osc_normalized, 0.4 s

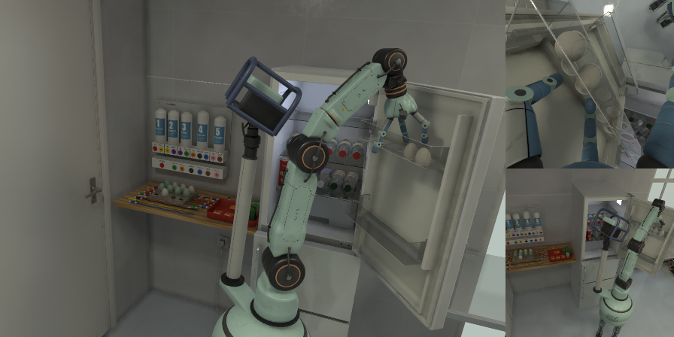R 339 -103 684, 39 -15 -91, -23 94 -25, 103, tips 0 -52 147, 97 56 127, -12 8 147. Base. Camera -654 -833 925, 49 81 -31, 86 -50 7

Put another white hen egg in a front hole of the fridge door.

[-0.066, 0.011, 0.362, -0.094, -0.338, -0.001, -0.46, 0.000, 0.000, 0.000, 0.000, 0.000, 0.000, 0.000, 0.000, 0.000, 0.000, 0.000, 0.000]
